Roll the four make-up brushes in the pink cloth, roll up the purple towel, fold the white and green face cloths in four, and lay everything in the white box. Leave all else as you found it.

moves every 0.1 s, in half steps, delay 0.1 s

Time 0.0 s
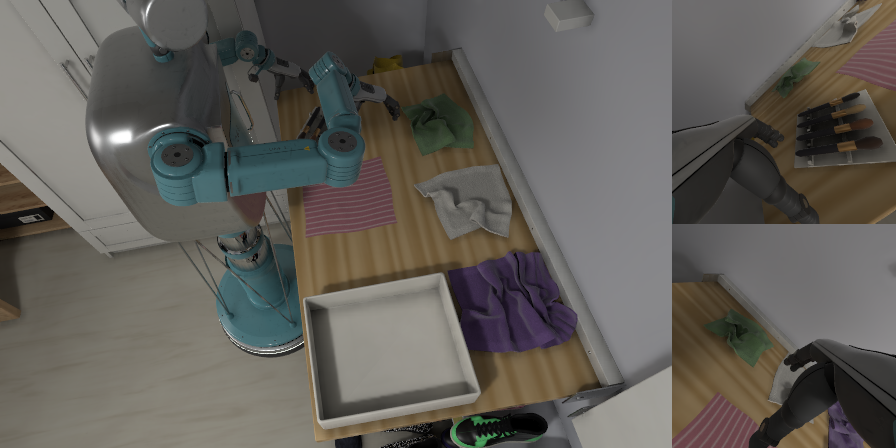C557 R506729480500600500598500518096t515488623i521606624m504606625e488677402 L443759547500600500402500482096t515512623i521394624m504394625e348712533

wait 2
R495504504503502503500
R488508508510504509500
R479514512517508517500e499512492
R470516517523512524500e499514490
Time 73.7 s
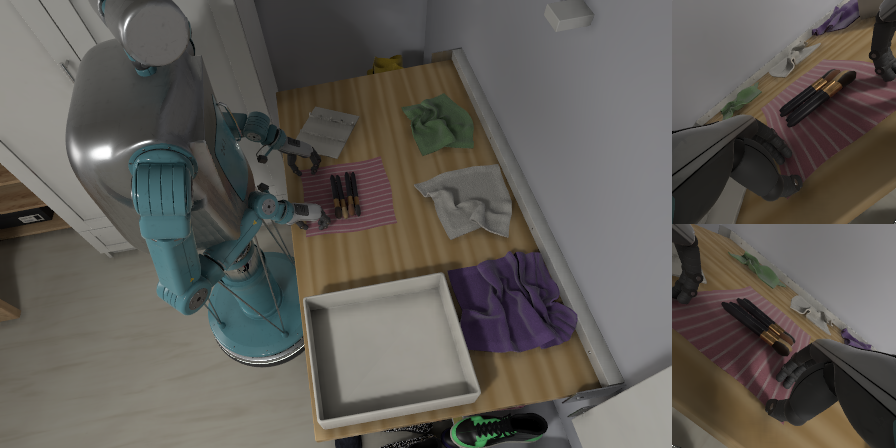C557 R458783432501599511599497514028t515525624i521568625m504568626e392733361 L451783483504599489401503486028t515474624i521432625m504431625e355728502

R501504502 L500504500
R501506502 L500504500
Rt500501500i500499500m500499500 L500506500t500499500i500501500m500501500
Rt500508499i500495499m500497499 L500506500500498500500t500492499i500505499m500503499
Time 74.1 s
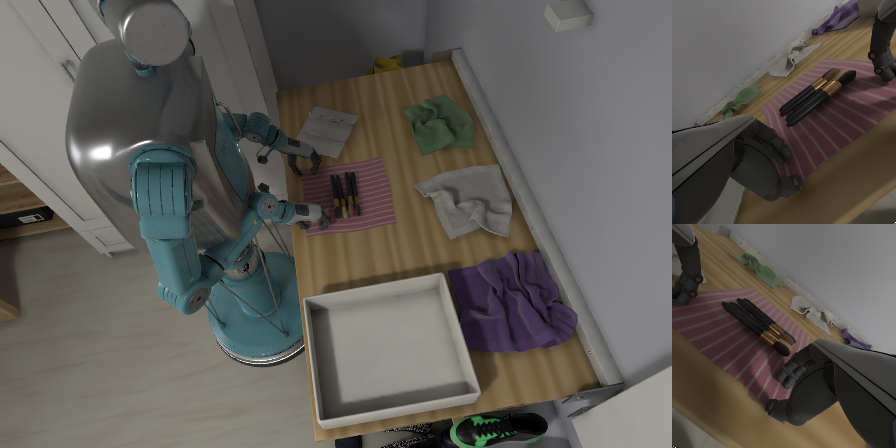C557 R458784432502599511599497514028t515525624i521568625m504568625e393733362 L451784483504599489401503486027t515474624i521432625m504432625e355728502

Rt501515497i500491498m500495499 L500504500t501486497i500510498m500505499
Rt501518495i500489497m500494498 Lt501484495i500511497m500506498
R500504500t502519493i500488496m500492498 Lt502482494i499512496m500507498
Rt501511496i500492498 Lt501489497i499507498
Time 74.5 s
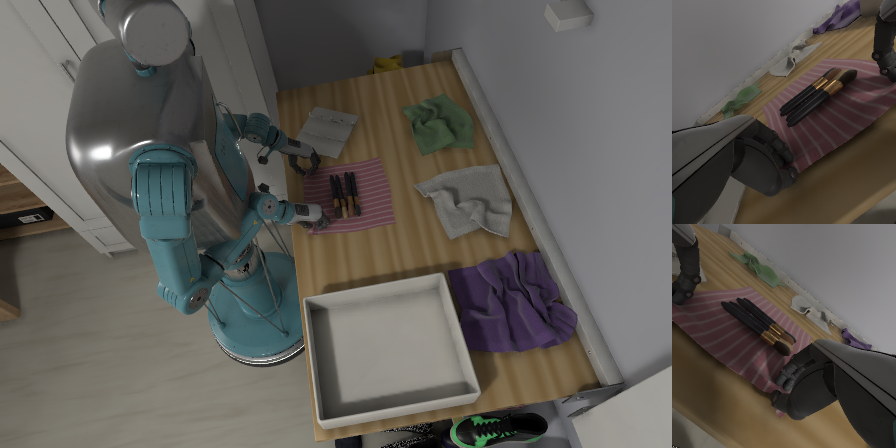C557 R458784432501599511599497514002t516542620i521557622m504561623e393733362 L451784483504599489401503485003t516458620i521443623m504438623e355728502

Rt500504499i500496499m500497500 L499502498t500496500i500503500m500503500
R500504500t500501501i500498500 L500504500t500500501i500502500
Rt500498501i500499500m500500501 L500504500t500503501i500501500m500500501
Rt499496502i500500501 Lt500504502i500500501
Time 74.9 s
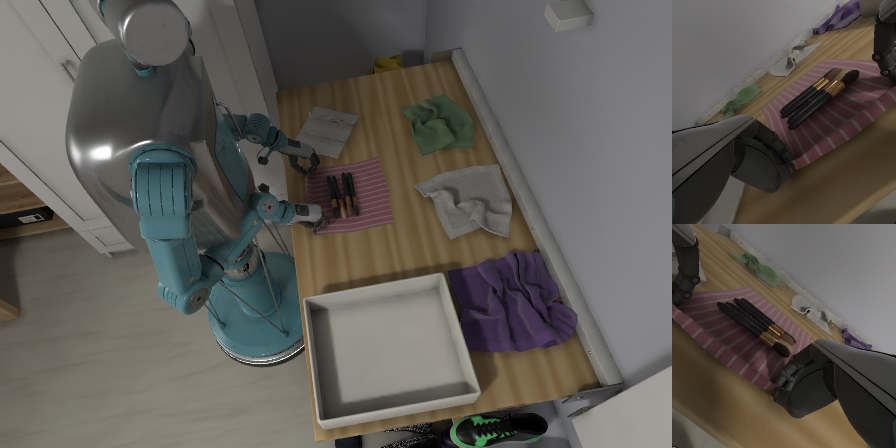C557 R458784432502599511599497514000t516542621i521557623m504558623e393733362 L451784483505599489401503485000t516457621i521443623m504441623e355728501

Rt499495502i500501501m500501502 Lt500505502i500499501m500499502
Rt499495502i500502501m500502502 Lt499505502i500498501
Rt500496502i500502501 L498506501m500498502
Rt500496501i500503501m500503502 L498506501t500504501i500497500
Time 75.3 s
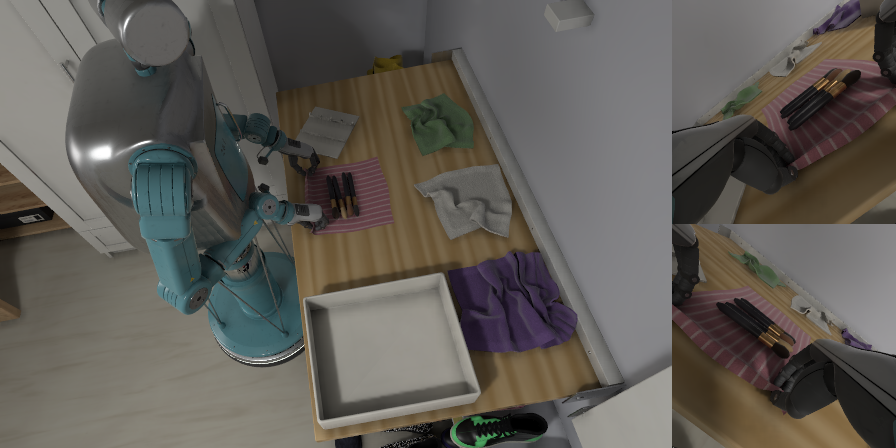C557 R458784432502599511599497514006t515537623i521559625m505558623e393733362 L452784483505599489401503485006t515463623i521441624m504442623e355728501

R497504499t500498501 Lt500504501i500498501
Rt500502500i500499500m500502502 L498504501m500497502
Rt501508498i499494498m500500501 Li500498501
Rt501515494i499489496m500497499 Lt500496499i500502499m500499501
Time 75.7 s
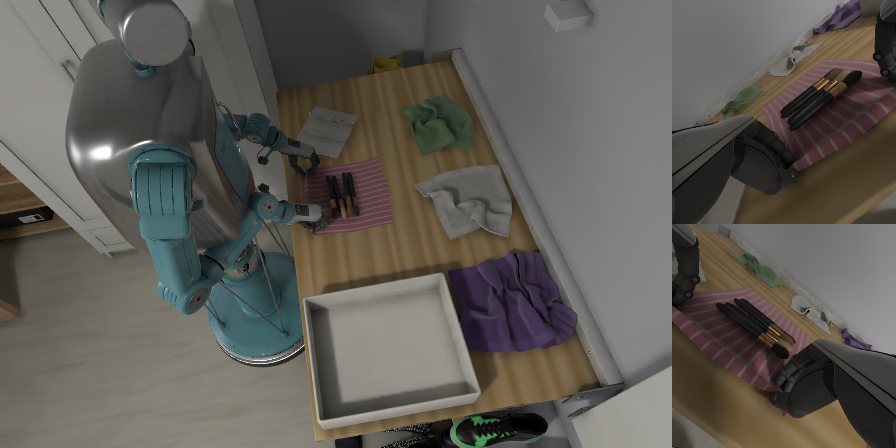C557 R458784432502599511599497514001t516541622i521557624m505558624e392733362 L451784483505599489401503485009t515465624i521439625m504442624e355728501

R500504500t501515494i499490496m500496499 Lt501488496i500507497m500502499
Rt501511496i500493498 Lt502480493i500512495m500504499
Lt502483493i500511496m500505499
Rt501510496m500498500
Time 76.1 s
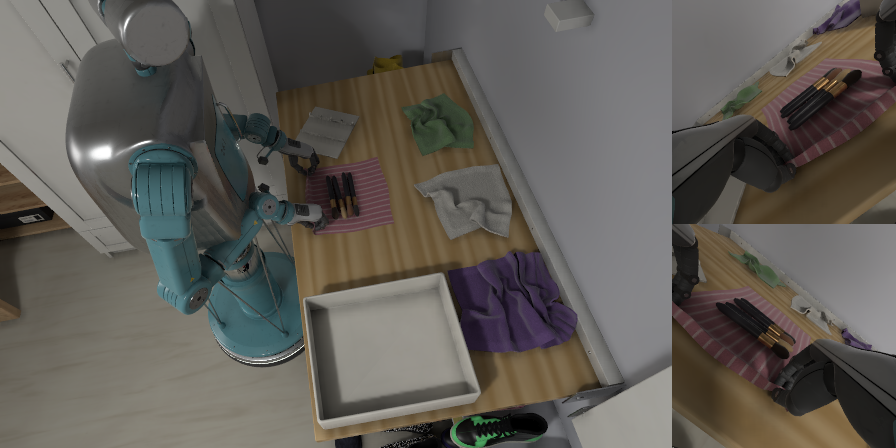C557 R458784432502599511599497514000t516542622i521556624m505556623e393733362 L451784483505599489401503485000t516457621i521444623m504444623e355728501

Rt501509497i500494498 Lt501487495
Rt500507498i500495499 Lt501488496i499508498
Rt500505498i500496499m500499500 L500504500t501490497i499507498m500501500
Rt500504499i499497499 Lt500492497i499506498
Rt501509497i499494498m500498500 Lt501490496i499508497m500502500
Rt501512495i499492496m500496499
